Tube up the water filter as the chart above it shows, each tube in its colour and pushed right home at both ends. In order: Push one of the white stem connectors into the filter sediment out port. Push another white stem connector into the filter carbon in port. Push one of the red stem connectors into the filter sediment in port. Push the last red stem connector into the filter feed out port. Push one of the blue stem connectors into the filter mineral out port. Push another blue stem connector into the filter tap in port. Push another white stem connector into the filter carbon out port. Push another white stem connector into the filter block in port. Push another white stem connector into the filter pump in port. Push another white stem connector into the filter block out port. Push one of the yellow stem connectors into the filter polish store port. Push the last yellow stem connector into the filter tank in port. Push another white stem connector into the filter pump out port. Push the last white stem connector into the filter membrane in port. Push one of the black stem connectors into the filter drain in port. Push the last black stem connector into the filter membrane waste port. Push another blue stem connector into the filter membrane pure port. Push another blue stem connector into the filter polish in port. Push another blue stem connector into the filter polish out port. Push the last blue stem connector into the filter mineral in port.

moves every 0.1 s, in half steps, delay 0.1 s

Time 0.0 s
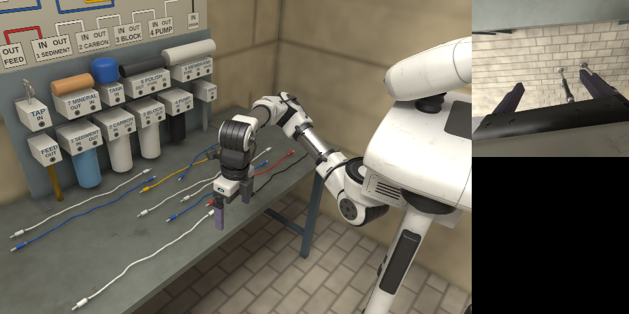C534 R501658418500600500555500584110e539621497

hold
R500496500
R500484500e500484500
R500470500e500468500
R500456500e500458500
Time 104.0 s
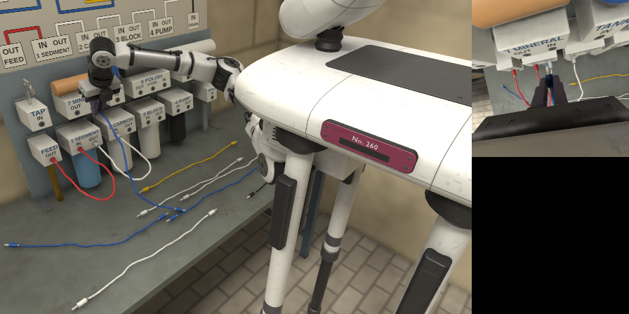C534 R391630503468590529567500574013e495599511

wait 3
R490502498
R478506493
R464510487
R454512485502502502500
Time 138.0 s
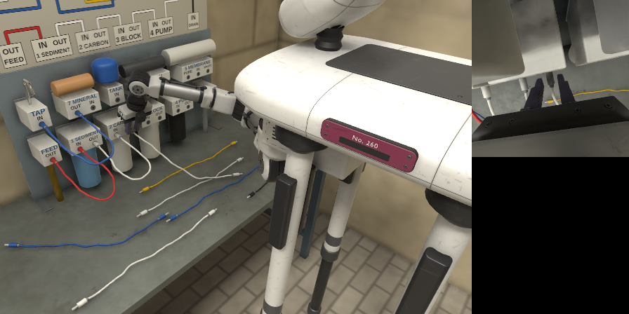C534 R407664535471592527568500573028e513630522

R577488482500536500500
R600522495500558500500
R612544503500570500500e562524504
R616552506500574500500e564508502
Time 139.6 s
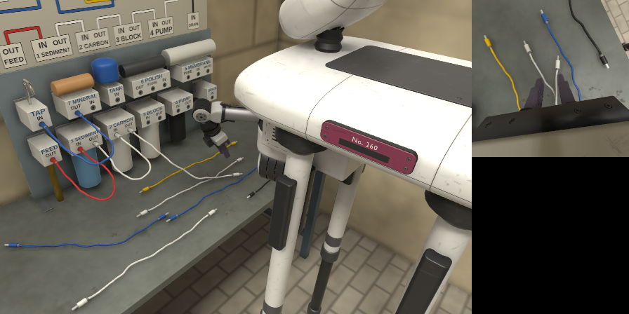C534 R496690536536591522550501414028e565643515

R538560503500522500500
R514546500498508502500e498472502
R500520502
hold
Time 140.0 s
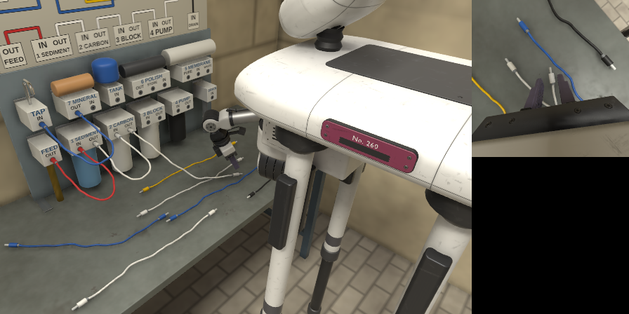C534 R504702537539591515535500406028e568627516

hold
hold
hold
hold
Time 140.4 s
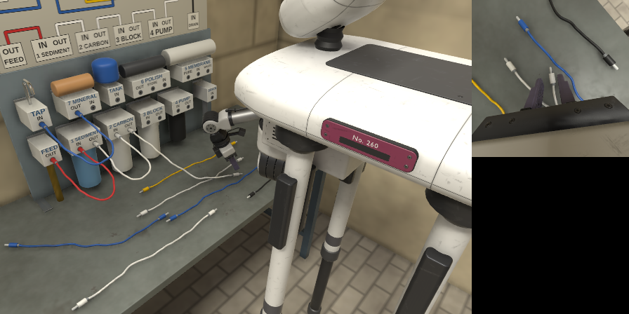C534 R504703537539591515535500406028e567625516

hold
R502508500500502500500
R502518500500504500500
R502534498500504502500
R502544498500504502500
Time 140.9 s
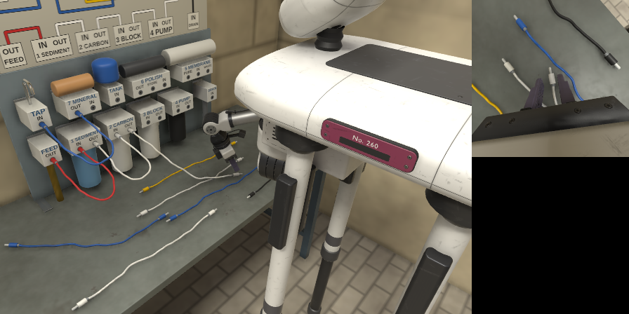C534 R504705537539591514534500406028e567627516

R502544500
R500536500e494516502
R500522500e494508502
R500510500e494502502
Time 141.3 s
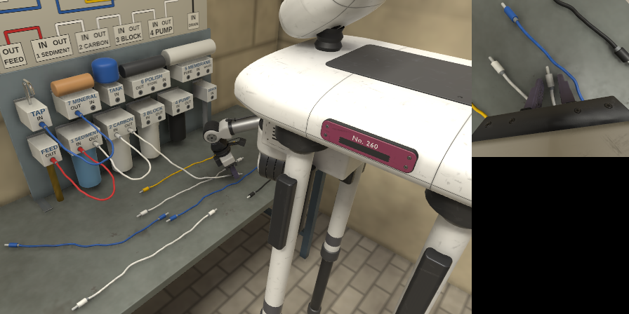C534 R504714537539591513532500405028e567632516

R500504500
hold
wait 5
R500504500500500500472
hold
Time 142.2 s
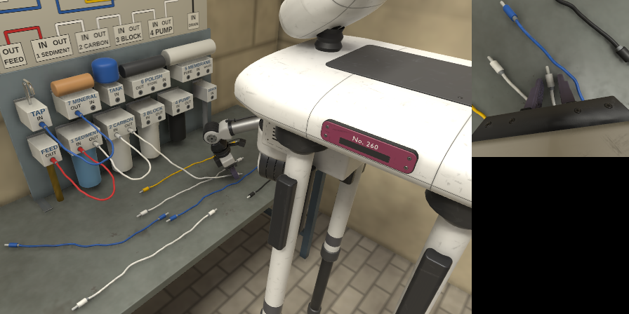C534 R504714537539591513532500405028e566632516

hold
hold
hold
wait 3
R500492502
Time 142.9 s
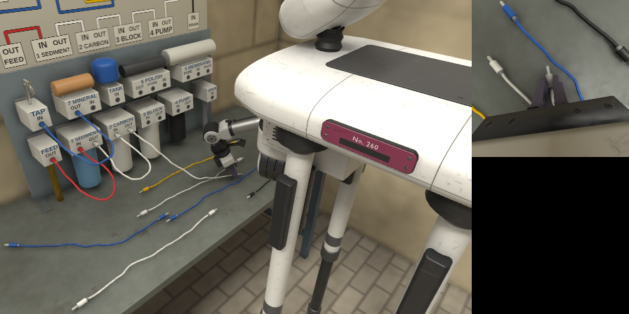C534 R504714536539591513532500405013e566632516

R496474502500498500500
R484446503500486500500
R464426507500470500500
R438434512500448498500e464450515
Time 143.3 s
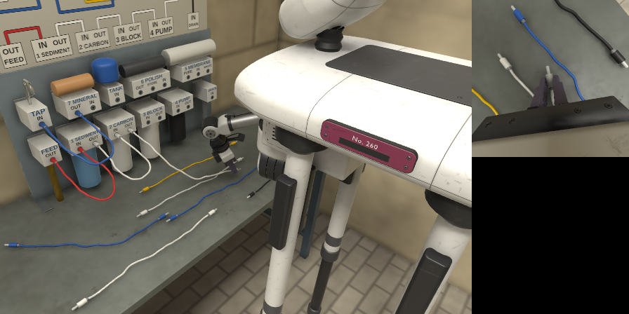C534 R502707537538591516539500408013e566629516

R415452515502428498500e453454517
R407462515502420500500e458462513
R410464513500420500500e464468509
R414454513500420500500e472466505
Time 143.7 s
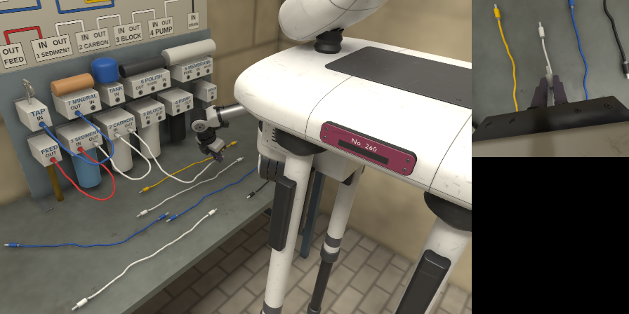C534 R482695540523591535583500445013e556618520

R418448509502418500500e488460500
R422440508502418500500e496462496
R424430506500418500500e500464494
R426424504500420500500e508466492
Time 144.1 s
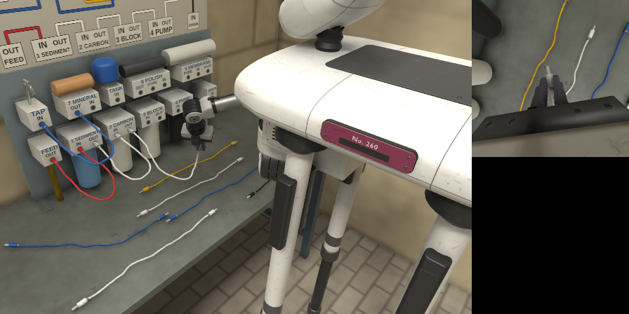C534 R467684542503590543600500494013e554612519

R428422504502420502500e512468490
R424422506502418502500e504480494
R420424513500422502500e490488500
R417444527500436500500
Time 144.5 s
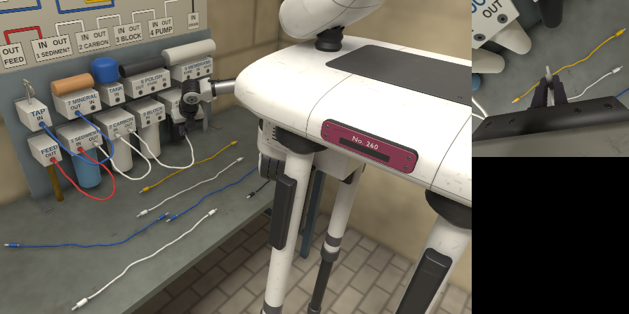C534 R449666543475590536583501556013e554605518

R419466537502452500500
R439488534502472500500
R463500525
R486504514
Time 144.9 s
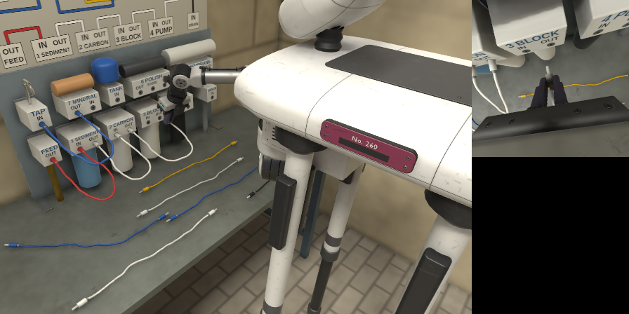C534 R436662549467590530568500574013e547607520

hold
hold
hold
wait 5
R490502498e492494500
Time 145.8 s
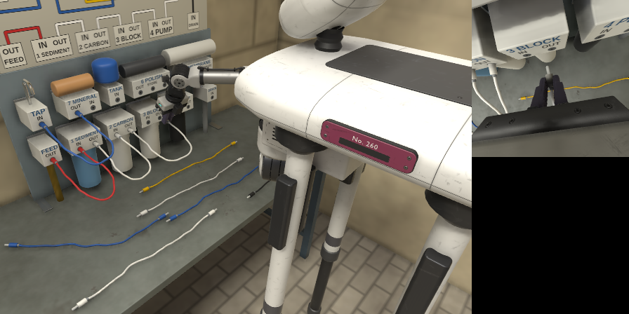C534 R435662550467590530568500574013e545608521

R480504493
R464508487498500500500
R455510483
R460510485
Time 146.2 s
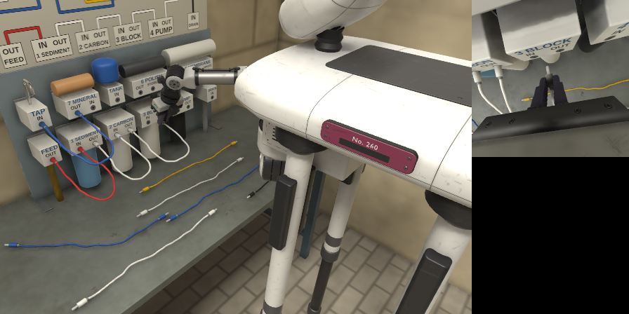C534 R429663548467590529568501574013e538609522

R472508491
R482506501
R486508508500498500500
R488508512e484502502
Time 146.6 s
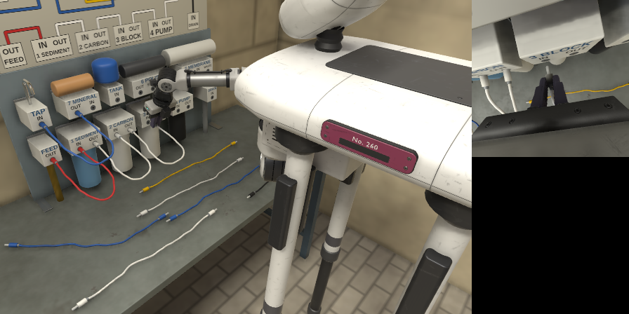C534 R424665547467590529568501574013e534610522

R488506512e488496500
R488502512e486498500
R488502510
R492502508
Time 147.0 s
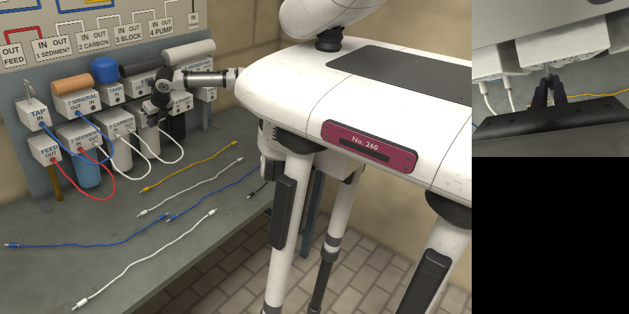C534 R422666550467590529567501574013e531610522

hold
hold
hold
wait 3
R492500510
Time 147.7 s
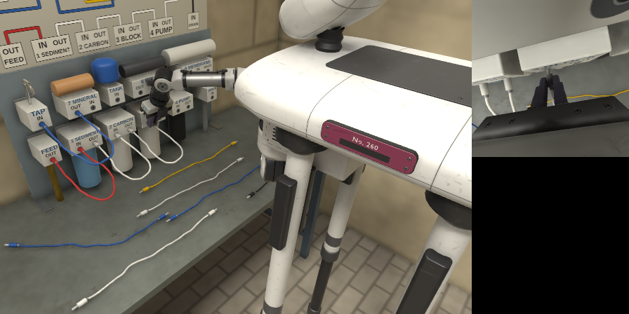C534 R421666550467590529567501574013e530610522

R486500516
R483500517
R481500517
R481502517
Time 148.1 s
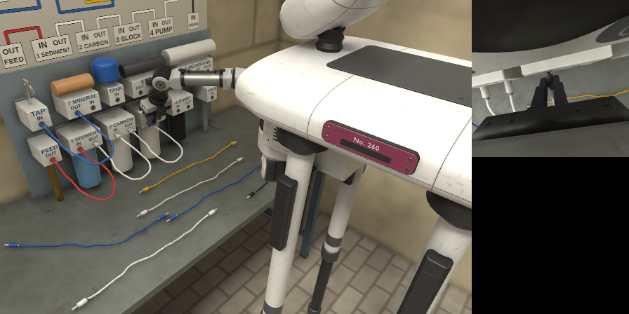C534 R420666551468591528567501574013e528611522

hold
R494500506
R500500502
R500500500
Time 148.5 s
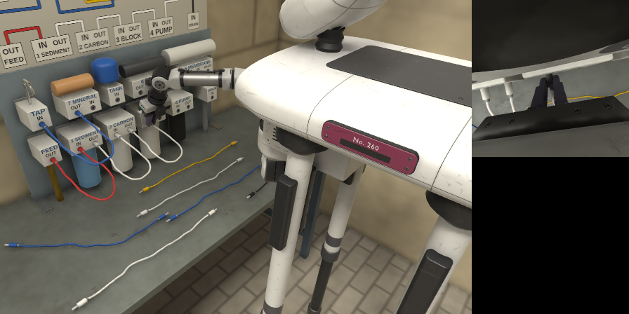C534 R419666552468590529567500574013e528611522

R500500500
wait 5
R500500500500500500515
hold
hold
hold
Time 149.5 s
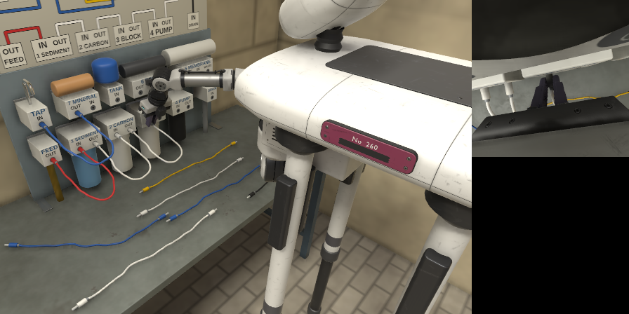C534 R419666552467590529567501574013e529611522

hold
hold
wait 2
R504492496
R512480490
